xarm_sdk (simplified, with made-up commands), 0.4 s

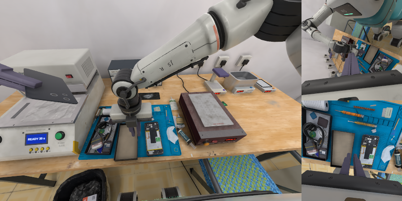R 360 39 76, -1 1 -100, -1 -100 -1, 12. L 328 213 368, -1 -80 -60, -49 52 -70, 0. Base. Head -5 46. Camera 150 -7 487, 70 -6 -72, -9 -100 0
right.set_servo_cartesian([359.9, 39.0, 75.8, -179.5, 0.3, -0.7])
right.set_gripper_position(81)
left.set_servo_cartesian([327.7, 213.5, 367.7, -130.7, -23.4, -161.6])
left.set_gripper_position(0)
base.move(0.0, 0.0, 0.0)
head.move(-4.9, 45.8)

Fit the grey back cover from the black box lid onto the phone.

right.set_servo_cartesian([376.8, 41.8, 156.0, -174.6, 2.2, 4.2])
right.set_gripper_position(346)
left.set_servo_cartesian([312.6, 235.3, 365.4, -116.0, -13.8, -182.0])
left.set_gripper_position(1)
